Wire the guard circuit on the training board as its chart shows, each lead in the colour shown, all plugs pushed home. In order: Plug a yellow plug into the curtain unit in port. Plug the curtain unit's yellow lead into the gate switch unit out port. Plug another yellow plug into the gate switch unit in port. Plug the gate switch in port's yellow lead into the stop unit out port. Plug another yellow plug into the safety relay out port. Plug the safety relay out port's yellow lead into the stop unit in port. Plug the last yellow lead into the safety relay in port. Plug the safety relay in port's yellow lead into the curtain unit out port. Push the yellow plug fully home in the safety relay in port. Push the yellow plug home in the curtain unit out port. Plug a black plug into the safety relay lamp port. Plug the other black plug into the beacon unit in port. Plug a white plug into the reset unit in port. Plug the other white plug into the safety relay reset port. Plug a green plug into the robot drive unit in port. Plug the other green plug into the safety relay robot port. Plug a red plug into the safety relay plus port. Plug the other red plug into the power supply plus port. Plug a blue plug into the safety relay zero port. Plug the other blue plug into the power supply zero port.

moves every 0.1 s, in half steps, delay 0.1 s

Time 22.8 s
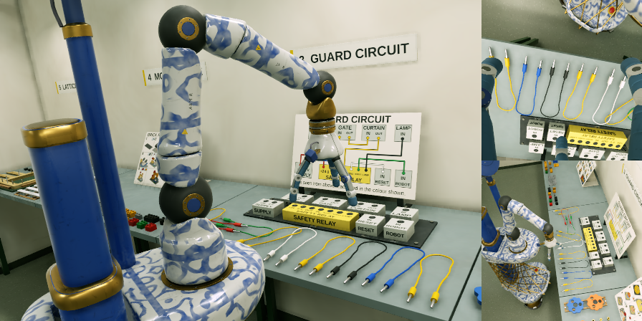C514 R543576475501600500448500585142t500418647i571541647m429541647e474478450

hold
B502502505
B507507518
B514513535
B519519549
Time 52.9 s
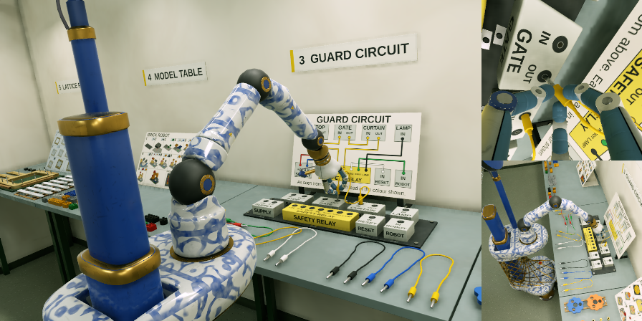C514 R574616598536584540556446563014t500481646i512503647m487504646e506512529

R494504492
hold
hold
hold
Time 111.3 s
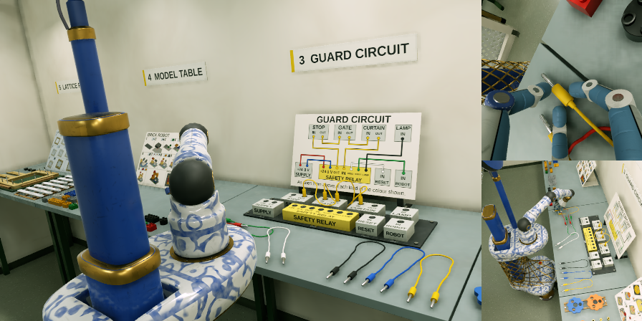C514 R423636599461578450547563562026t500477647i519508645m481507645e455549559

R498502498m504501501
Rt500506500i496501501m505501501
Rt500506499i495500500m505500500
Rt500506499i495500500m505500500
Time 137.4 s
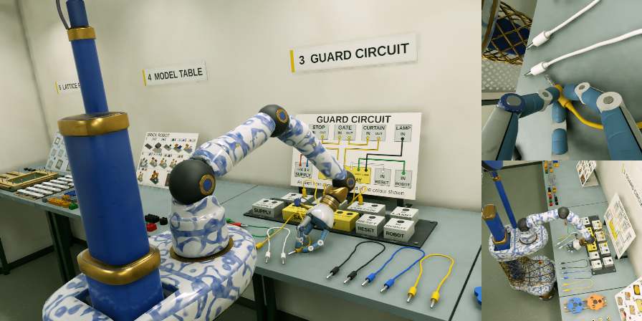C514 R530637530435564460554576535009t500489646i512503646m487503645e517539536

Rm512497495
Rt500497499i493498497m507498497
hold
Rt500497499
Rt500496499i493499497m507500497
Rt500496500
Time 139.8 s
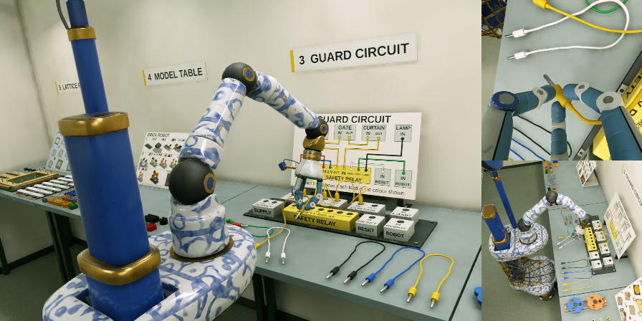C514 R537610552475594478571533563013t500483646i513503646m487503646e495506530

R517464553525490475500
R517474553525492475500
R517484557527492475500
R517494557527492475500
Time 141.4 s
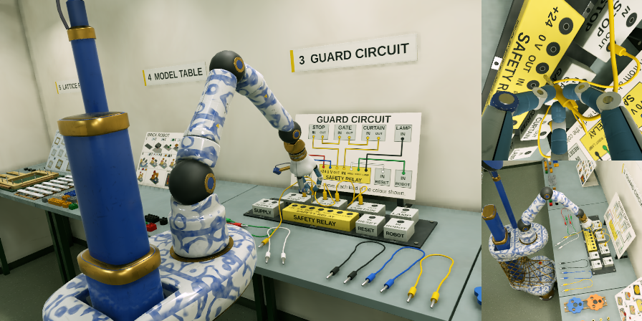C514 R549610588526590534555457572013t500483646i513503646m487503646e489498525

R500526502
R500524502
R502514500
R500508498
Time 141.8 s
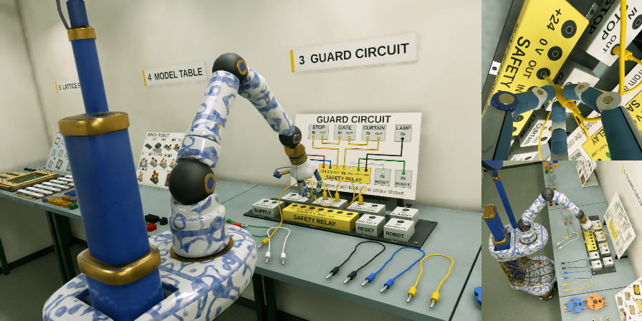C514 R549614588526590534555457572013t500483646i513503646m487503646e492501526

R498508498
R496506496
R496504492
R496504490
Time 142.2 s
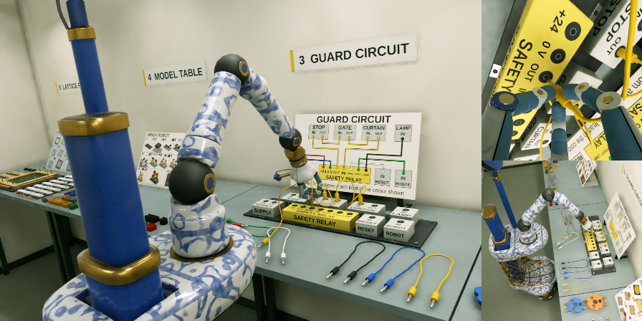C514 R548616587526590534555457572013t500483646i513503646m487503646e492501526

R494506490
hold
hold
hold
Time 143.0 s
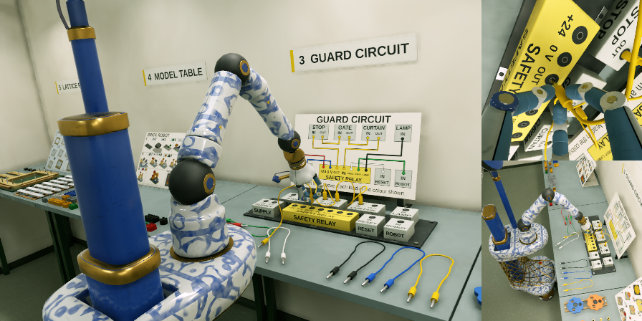C514 R547617586526590534555457572022t500482646i516509646m483509646e493500526

R500500500i500499500m501500500
Ri499498500m501498500
Ri499498500
R500498500
R500492500494500506500
R502480502483500515500
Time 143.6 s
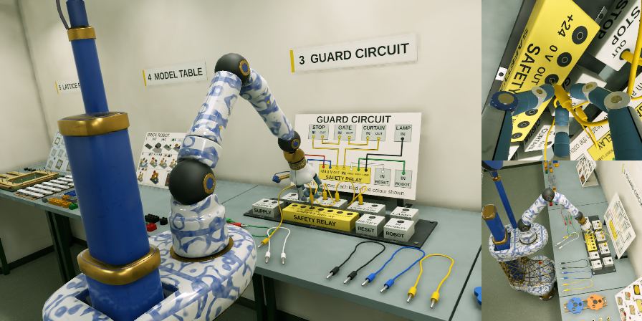C514 R547617586526591534555458572023t500481647i517510647m483510647e492501526

R502476506475500519500
R500478506471500521500
R500486502477500517500
R500494500
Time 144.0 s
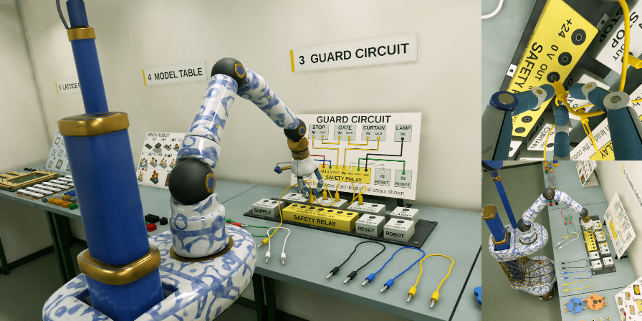C514 R547613586514597519559477577023t500481647i517509647m483510647e490504531

hold
hold
hold
hold
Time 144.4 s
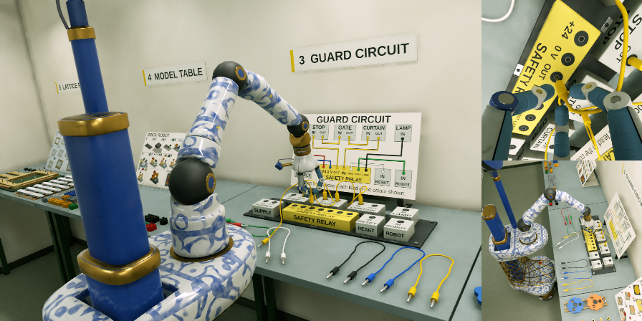C514 R547612586510598514560482578023t500481647i517509647m483510647e490505533

hold
hold
hold
hold
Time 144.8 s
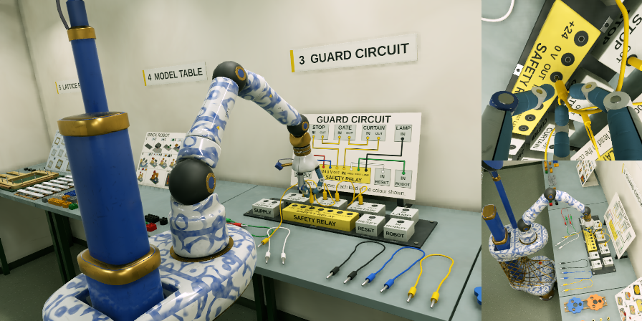C514 R547612586510598514560482578023t500481647i517509647m483510647e490505533

hold
hold
hold
hold
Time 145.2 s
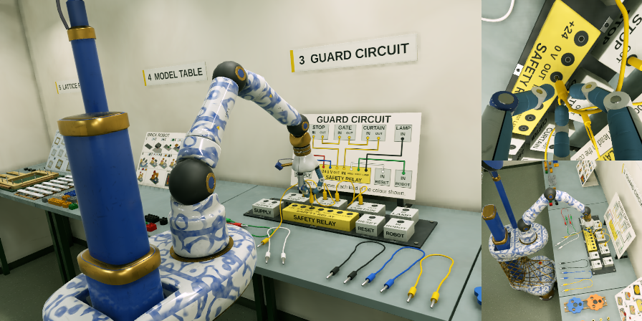C514 R547612586510598514560482578023t500481647i517509647m483510647e490505533

hold
hold
hold
hold
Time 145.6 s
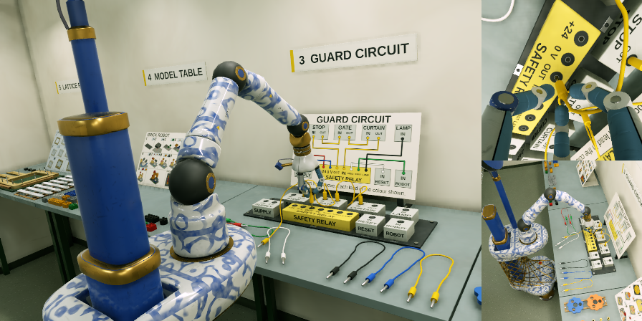C514 R547612586510598514560482578023t500481647i517509647m483510647e490505533

hold
hold
hold
hold
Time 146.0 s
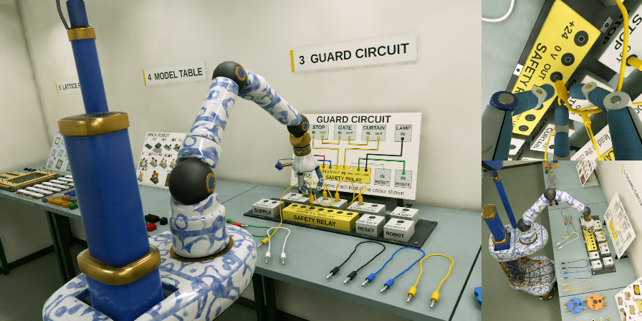C514 R547612586510598514560482578023t500481647i517509647m483510647e490505533

hold
hold
Rt500503500i497498500m503498500
R500498500498500500500t500505500i496498500m504497500
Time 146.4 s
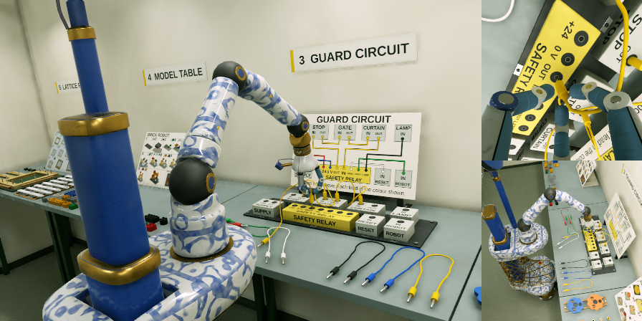C514 R547612586510598514560482578022t500481647i517509647m483510647e490505533

Rt500505500i495498500m505497500
R500500500t500505500i495498500m505497500
R500502496t500502499i497498498m503498498
Rt500509496i488493494m512493494
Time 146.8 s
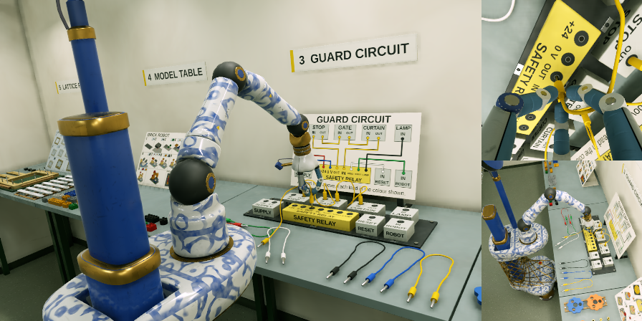C514 R547612586510599513560483578012t500487647i512507647m488507647e490506533

R500504496t500502499i498498499m503499499
R500510496t500506497i492496496m508496496
R498516498t500503499i496498498m504498498
R498524498m505497498
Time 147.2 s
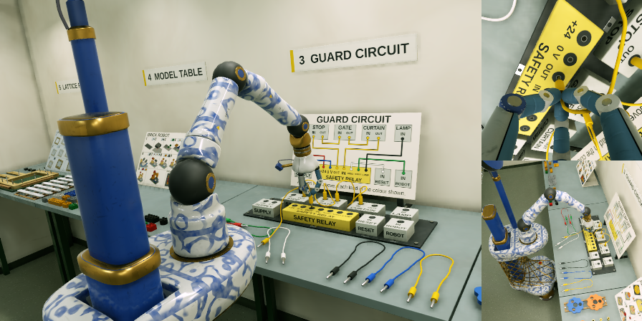C514 R547613585511598514560483578002t500491645i507504644m492504645e490506533

R498528498t500504498i495497497m506497497
R500532498t500504498i494496497m507496497
R498534498t500505497i492495496m508495495
R498534498t500505498i492494496m510494495
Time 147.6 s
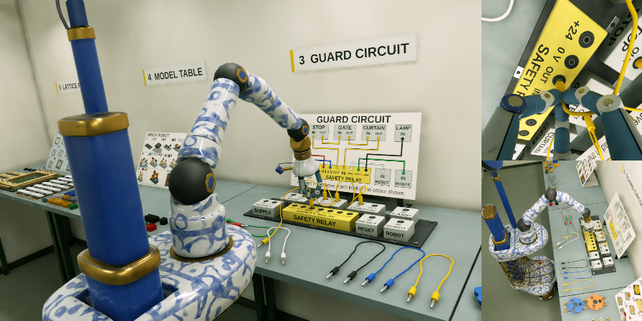C514 R547616586511598514560482578002t500492644i507506644m492506645e491507534

R498532496i491493495m511493494
Rt500506497i490492494m512492493
R496512496t500507497i489492494m513492493
Rt500507496i488491493m514491492
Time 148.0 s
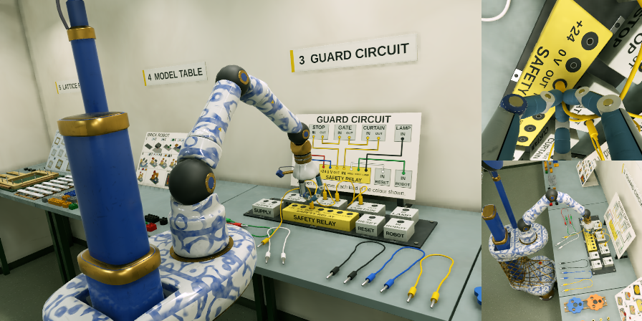C514 R547619586511598514560482578002t500493644i507506644m492506645e492508534

Rt500508496i487491492m515490491
hold
R498508498t500503498i492494495m509493494
R498506498t500492501i504500500m498500499
R498504498t500485502i512505502m490505501
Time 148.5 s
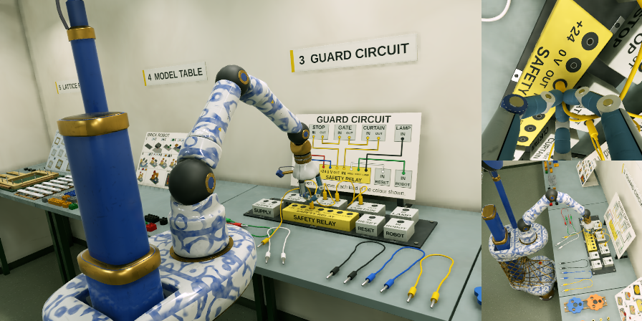C514 R547619586511598514560482578002t500493644i507506644m492506645e492508534

R496502496t500484503i513506503m488506502
R498494498t500491502m489505503
R500486500m495502501
R498466498496500502500i501501500m499500500
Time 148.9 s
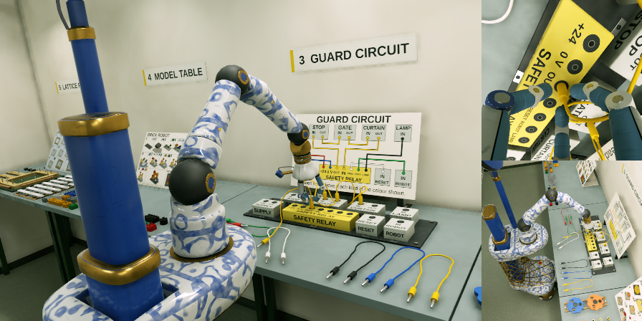C514 R547618585510599514560483578030t500477647i519511646m480512647e491508534

R494446494492500506500e484486495
R486448491486500511500
R479464489481500515500
R473482483475500519500
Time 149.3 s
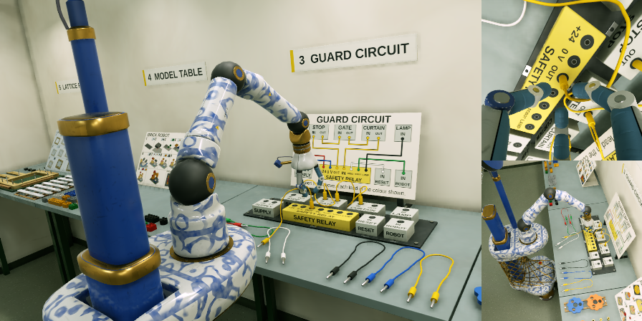C514 R544608583505600506560492579030t500477647i520512646m480511646e489506533

R469496475473500521500
R463510472471500521500
R456520468471498523500
R452526466471498523500
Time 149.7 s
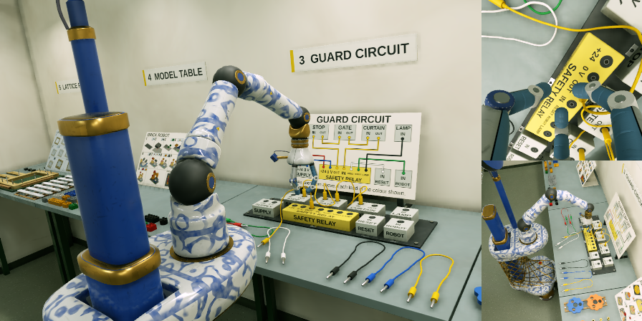C514 R537608577490599486559517579030t500477647i520512646m480511646e490511537

R452530464471500521500
R450532464469500522500
R450532464469500524500
R450532464471500523500
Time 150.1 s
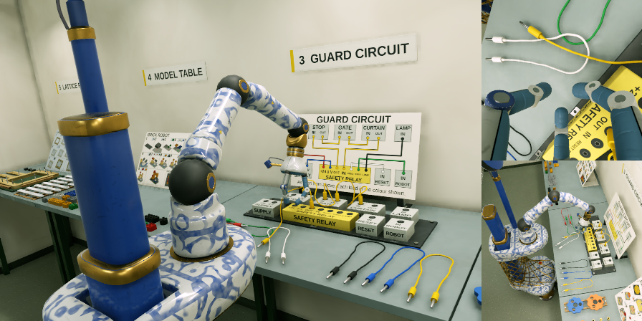C514 R527614570476592468555540573030t500477647i520512646m480511646e491516541

R452532462471500521500
R452534464473500521500
R452536466473500521500
R456540466475500519500
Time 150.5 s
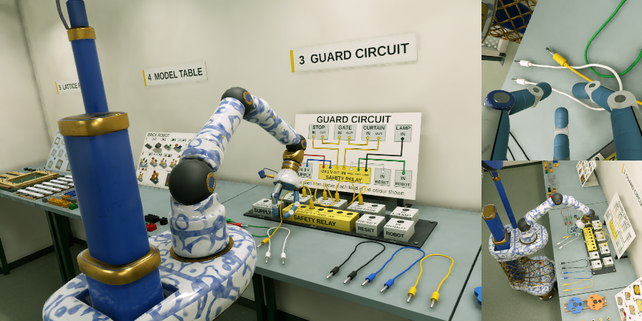C514 R516621562462578449546563562030t500477647i520512646m480511646e493526546

R461542470479500517500
R475528481486500511500
hold
hold
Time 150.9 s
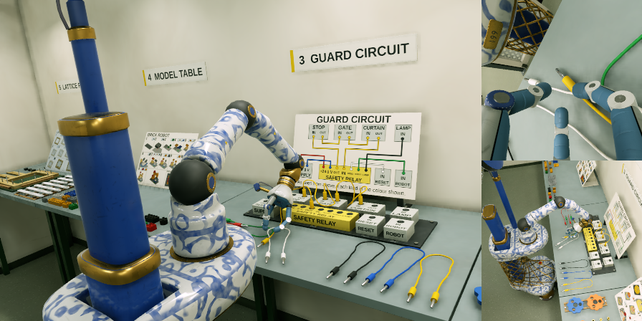C514 R507628555454564438538577551030t500477647i520512646m480511646e494535550

hold
R489514488e488500505
R481528479502500498500
R485530481
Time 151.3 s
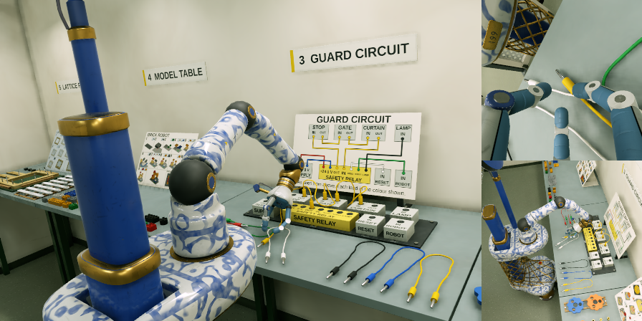C514 R506630554454564438538577551030t500477647i520512646m480511646e493535550

R491526488
R496524496
R498518500
hold
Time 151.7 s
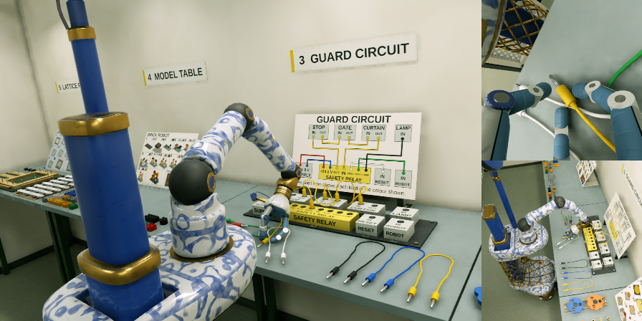C514 R504636552455564439538576552029t500477647i519510646m480510646e492537551

R500506498i501503501m501503501
Ri501504502
Ri501505502m501505502
Ri501506502m500506502
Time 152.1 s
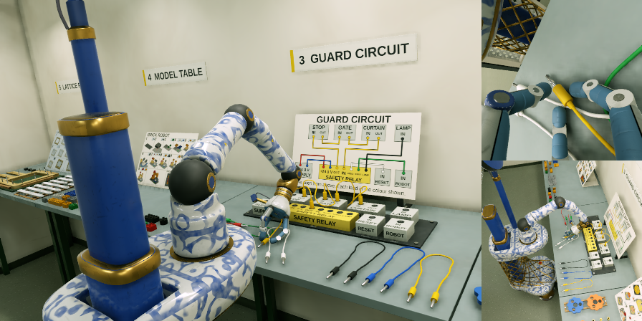C514 R504636552455565439539576552027t500477647i519508645m480508646e492538551

Rt500503500i498504502m502504501
Rt500506500i496501501m505501501
Ri495501501
Rt500506499i495500500m505500500
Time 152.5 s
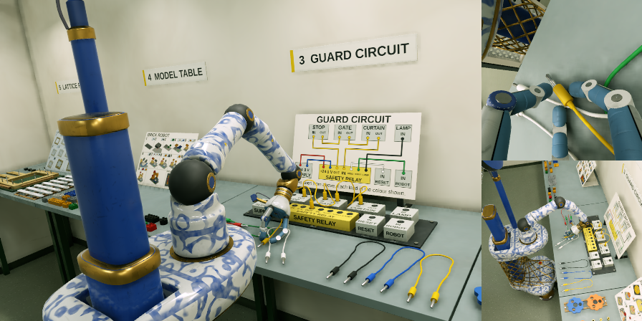C514 R504636552455565439539576552024t500480647i518507646m482507646e492538551

Rt500506500i495500500m506500500
Rt500505500i499503500
Rt500505500m505500500
Rt500505500m506500500
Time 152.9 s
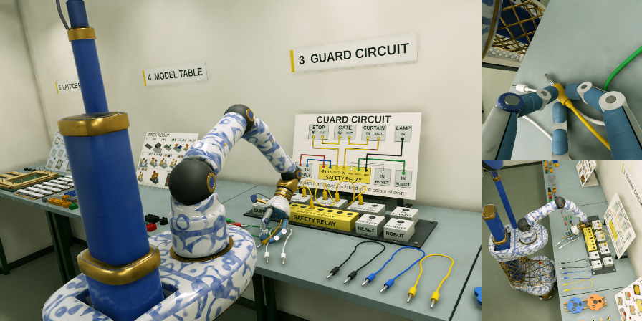C514 R504637552455565439539576552012t500488647i514505646m487505647e492538551

Rt500501500i499503501m502502500
Rt500504498i494500499m507499497
Rt500508496i489497496m511496494
Rt500510495i487495494m514494493
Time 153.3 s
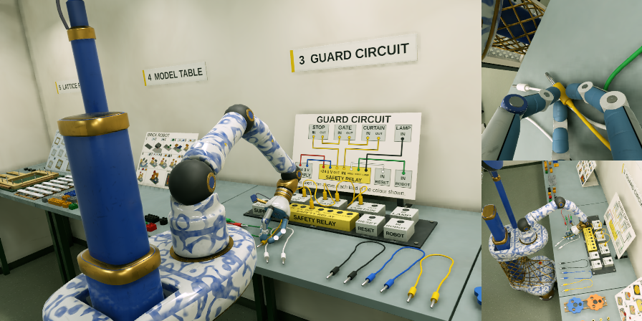C514 R504637552455565439539576552010t500490647i514505646m488505647e492538551

hold
hold
Rt500497500i493498497m509497496
hold
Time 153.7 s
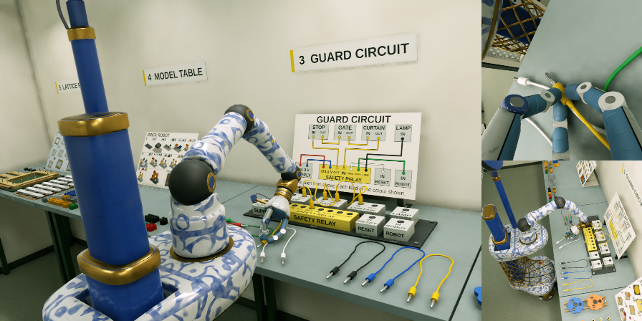C514 R504637552455565439538576552008t500491646i514505646m489504647e492538551

Rt500497500
Rt500497500
Rt500496500i492499497
Ri493499498
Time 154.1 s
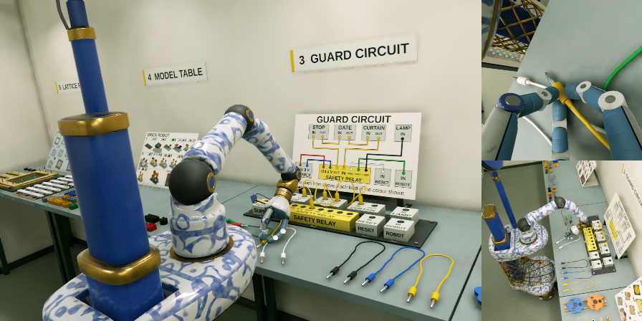C514 R504637552455565439539576552010t500487646i514504646m489503646e492538551

hold
hold
hold
R502484504502500498500
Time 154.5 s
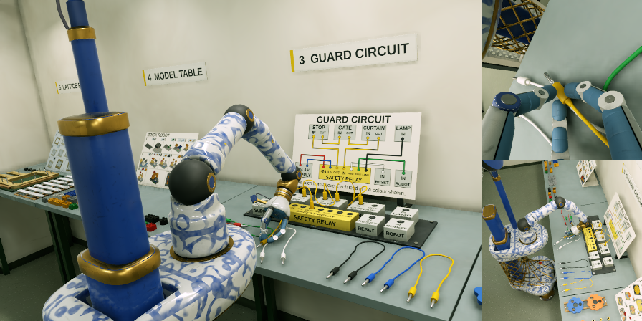C514 R504637552455565439539576552012t500484646i515504647m489503646e492538551

R504466510506500496500
R507450520512498491500
R512436531517496487500
R518422541521496485500
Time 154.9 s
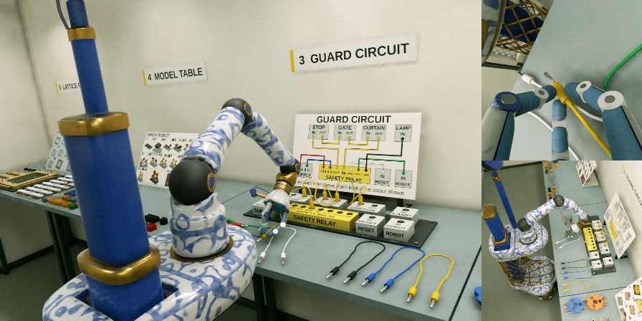C514 R505631554457569442541572556012t500484646i515504647m490502646e491531549

R520412547525496483500
R520406551527494483500
R520402551525494483500
R520402549525494483500
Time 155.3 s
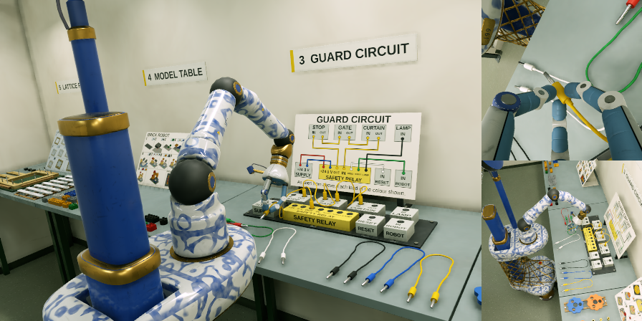C514 R509612564469584455547555569012t500484646i515504647m490502646e485514542

R520404551527494483500
R521408553527496483500
R523414557527496483500e479468473
R527426567527494483500
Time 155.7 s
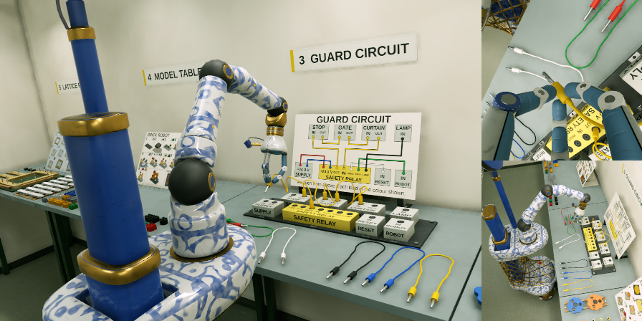C514 R515589578484595475550530581012t500484646i515504647m490502646e479501532

R532440575527494483500
R538456584529494483500
R540468592529494485500
R541474596529494485500
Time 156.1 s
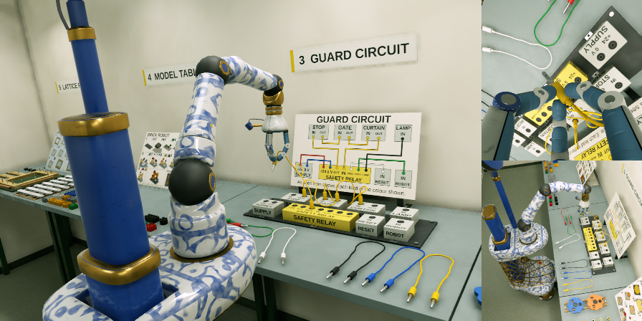C514 R523577595497600495549506587012t500484646i515504647m490502646e480502533

R541478598531496484500
R541482596531496484500
R540490592527494485500
R534508578523496489500
